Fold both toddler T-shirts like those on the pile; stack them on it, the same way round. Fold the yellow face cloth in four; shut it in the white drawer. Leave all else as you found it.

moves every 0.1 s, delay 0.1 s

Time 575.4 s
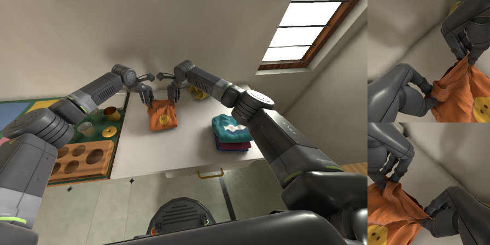C550 R482614384491597477460518590000t516539624i522552626m504548626r487547622l473549610e557568321 L453614380514597481487482402001t517464625i522449626m509448626r487453622l472452609e403565296 E492548

R503478482503499501500 L503479482503501499500
R503479481503499502500e519493499 L503479481503501499500
R503479481503499502500 L503479480504501499500
R504479480503499502500 L503479480504501500500
R504479480503499502500 L503479480503501500500
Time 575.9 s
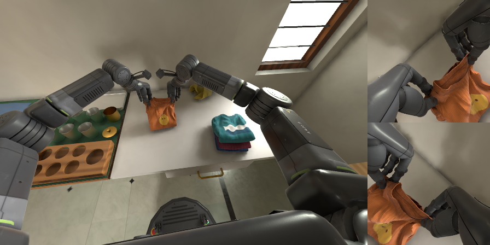C550 R483604376489598483459511590000t516539624i522552626m504548626r487547622l473549610e567565321 L454604371516598487485489402001t517464625i522449626m509448626r487453622l472452609e394563291 E492548

R503479482503499501500 L503478482503501499500
R502478483503499501500 L503478483503501499500
R503477484503499501500 L502477484503501499500e490490493
R503476484503499502500 L502477484503501500500e490488493
R503476485503499502500 L502476485503501500500
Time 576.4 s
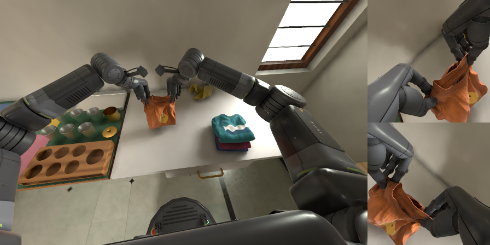C550 R484594368487598488457505590000t516539624i522552626m504548626r487547622l473549610e573562320 L455593363516598492484495401001t517464625i522449626m509448626r487453622l472452609e389559287 E492548

R502476486503499502500 L503477486503501500500
R502479489 L502479489503501499500
R502485492501500501500 L502485492
R501492495 L501491495501500500500
R500496498
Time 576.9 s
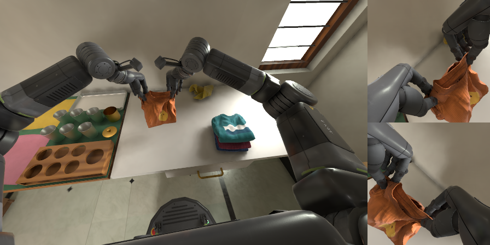C550 R485584363484598492456500590000t516539624i522552626m504548626r487547622l473549610e576559320 L456584358517598497482500402001t517464625i522449626m509448626r487453622l472452609e386556285 E492548

hold
hold
hold
hold
hold
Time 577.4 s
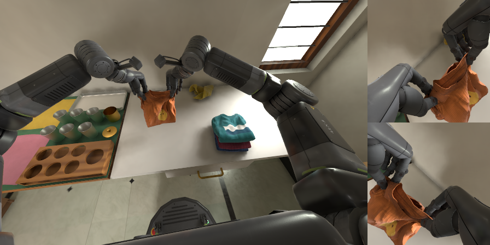C550 R485584363484598492456500590000t516539624i522552626m504548626r487547622l473549610e576559320 L456584358517599497483500402001t517464625i522449626m509448626r487453622l472452609e386555285 E492548

hold
hold
hold
hold
hold
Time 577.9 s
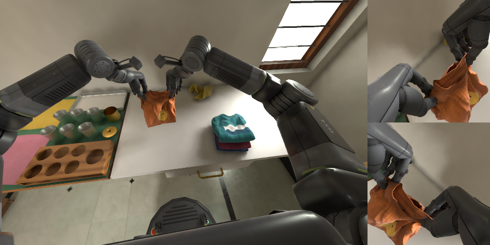C550 R485584363484598492456500590000t516539624i522552626m504548626r487547622l473549610e576559320 L456584358517599497483500402001t517464625i522449626m509448626r487453622l472452609e386556285 E492548

R501499499501500500500
hold
hold
hold
hold
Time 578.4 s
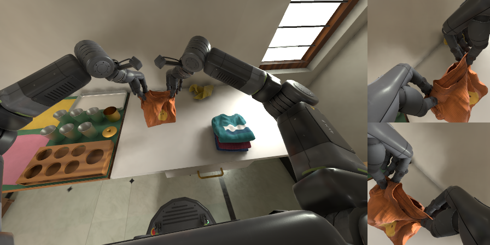C550 R485584363484598493456500590000t516539624i522552626m504548626r487547622l473549610e576559320 L456584358517599497483500402001t517464625i522449626m509448626r487453622l472452609e386556285 E492548

hold
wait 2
R501491497 L501491497
R501483494e500488501 L501483494
R501477492 L501478493
R502480493 L501480493
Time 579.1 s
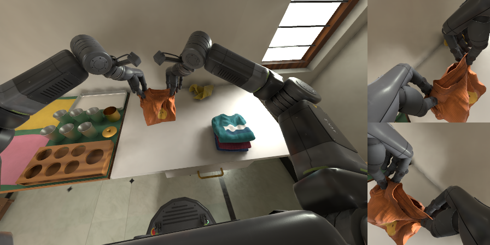C550 R485579361484598493456500590000t516539624i522552626m504548626r487547622l473549610e576556320 L456579357517599497483500402001t517464625i522449626m509448626r487453622l472452609e386553284 E492548

R501486495 L501486495
hold
hold
hold
hold
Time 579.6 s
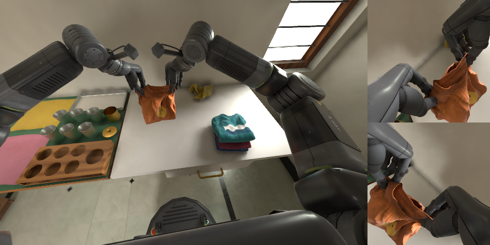C550 R485576360484598493456500590000t516539624i522552626m504548626r487547622l473549610e576554320 L457576356517599497483500402001t517464625i522449626m509448626r487453622l472452609e386552285 E492548

hold
B500499500
B500492500
B500480500
B500467500
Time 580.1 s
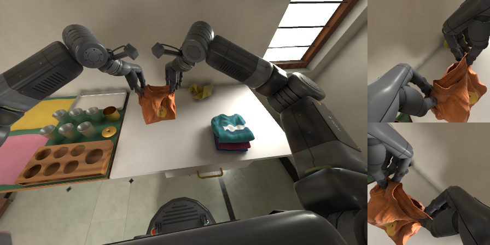C550 R486576360485599493456500590000t516539624i522552626m504548626r487547622l473549610e579554320 L457576356517598497483500402001t517464625i522449626m509448626r487453622l472452609e389552285 E492548

B500456499
B500447499
B500442499
R500499499 B500441500
B500443500
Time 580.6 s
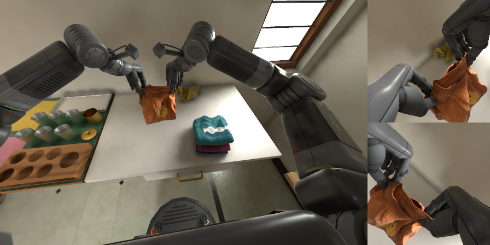C550 R485576360484598493456500590000t516539624i522552626m504548626r487547622l473549610e576554320 L457575356516599497482500402001t517464625i522449626m509448626r487453622l472452609e386552285 E492548

B500448500
B500457499
B500468499
B500481500
B500493500
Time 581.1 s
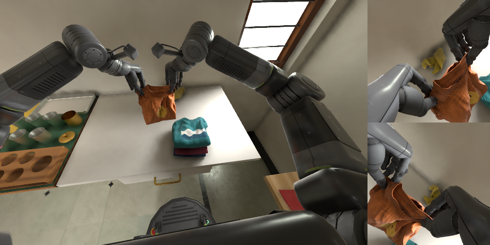C550 R484576360484598493456500590000t516539624i522552626m504548626r487547622l473549610e573554320 L456575356516599497483500402001t517464625i522449626m509448626r487453622l472452609e384552284 E492548

hold
hold
hold
hold
hold
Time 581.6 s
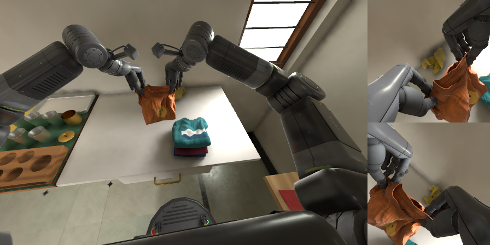C550 R485576360484598493456500590000t516539624i522552626m504548626r487547622l473549610e576554320 L457576356517599497483500402001t517464625i522449626m509448626r487453622l472452609e386552285 E492548

hold
hold
hold
hold
hold
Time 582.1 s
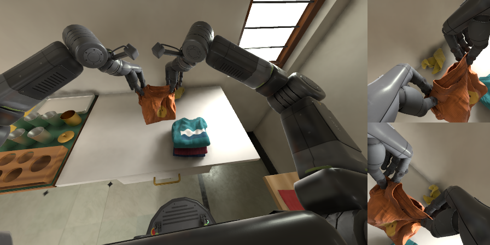C550 R485576360484598493456500590000t516539624i522552626m504548626r487547622l473549610e576554320 L457576356517599497483500402001t517464625i522449626m509448626r487453622l472452609e386552285 E492548

R505499496 L505499496
R509498492 L509499493
R515498488500501500500 L515498489500501500500
R518498485 L519498486
R520498483500501499500 L521498484500502501500
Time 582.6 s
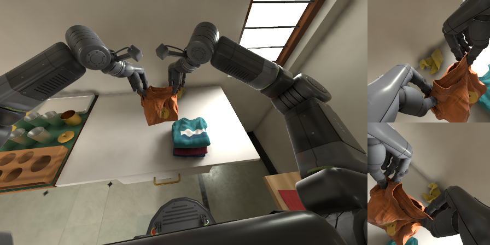C550 R490576356484598493457500590000t516539624i522552626m504548626r487547622l473549610e581555318 L461575352517599497482500402001t517464625i522449626m509448626r487453622l472452609e387552286 E492548

R520498483500501499500 L521498483
R520498483500502499500 L520498483
R519499483 L519498484500501500500
R519499482 L519499483500502500500
R518499482500501500500 L519499483
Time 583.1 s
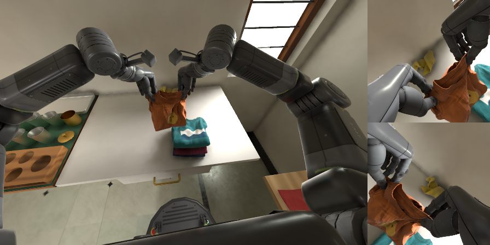C550 R500575348485599494459500591000t516539624i522552626m504548626r487547622l473549610e590555314 L471575344516599496479500402001t517464625i522449626m509448626r487453622l472452609e390551289 E492548

R518498482 L518499483500502500500
R518498482500501499500 L518499483
R518499481500500499500 L518499482500503500500
R518499481 L518499482500503500500
R517499481500498500500 L518499482500504500500e507494505
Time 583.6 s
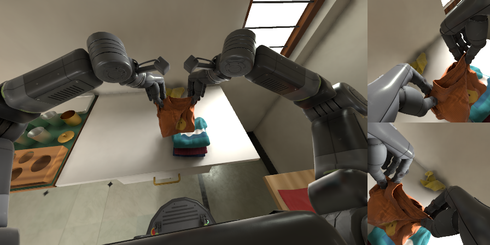C550 R509575340486599494460499592000t516539624i522552626m504548626r487547622l473549610e599555309 L480575336515599496476500403001t517464625i522449626m509448626r487453622l472452609e394550292 E492548

R517499481 L517499482500504500500e507495505
R517500481499498500500 L517499482500504500500
R517500481 L517500482500504500500
R516499481500498500500e519496483 L516500481500504500500
R515499481 L515500482500504500500
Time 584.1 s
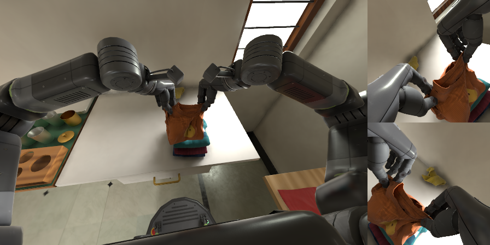C550 R517576331486599493457500590000t516539624i522552626m504548626r487547622l473549610e609555302 L489576328515599495469500405001t517464625i522449626m509448626r487453622l472452609e398549295 E492548

R513499484 L512499484
R509500487499499500500 L509499488500502500500
R504499493 L505499493
hold
hold
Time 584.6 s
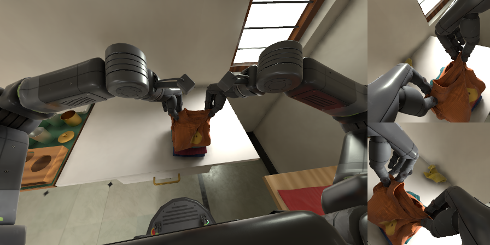C550 R521576326486599493456500590000t516539624i522552626m504548626r487547622l473549610e613555297 L493576323515599495466500406001t517464625i522449626m509448626r487453622l472452609e401548297 E492548

hold
hold
R500499499
hold
hold
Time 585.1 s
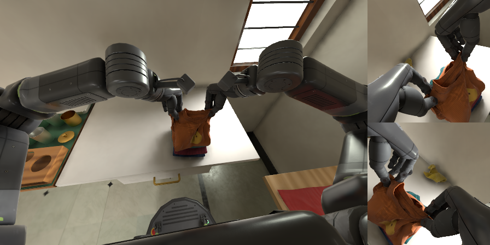C550 R522576326486599493456500590000t516539624i522552626m504548626r487547622l473549610e613555297 L493576323515599494466500406001t517464625i522449626m509448626r487453622l472452609e401548296 E492548

hold
hold
hold
R498499499 L498500499
hold
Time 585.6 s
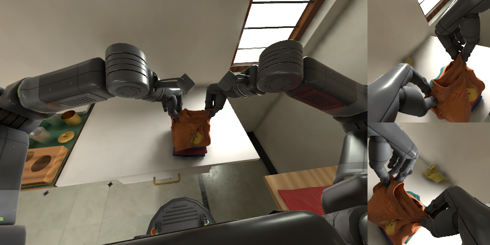C550 R522576326486599493456500590000t516539624i522552626m504548626r487547622l473549610e613555297 L493576323515599494466500406001t517464625i522449626m509448626r487453622l472452609e401548296 E492548

hold
hold
hold
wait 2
R499503499 L499503499
R499508499 L499508499
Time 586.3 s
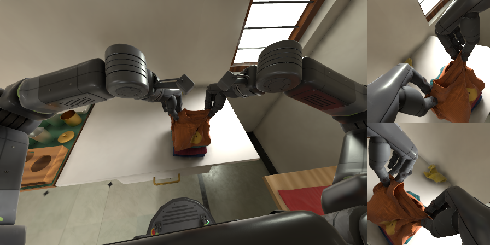C550 R521576326486599493456500590000t516539624i522552626m504548626r487547622l473549610e613555297 L493576323515599495466500406001t517464625i522449626m509448626r487453622l472452609e400549296 E492548

R499513499 L499513499
R500516499 L499516499
R499517500 L499517500
R499516501 L499516501
R499512504501501500500 L499513505501499500500
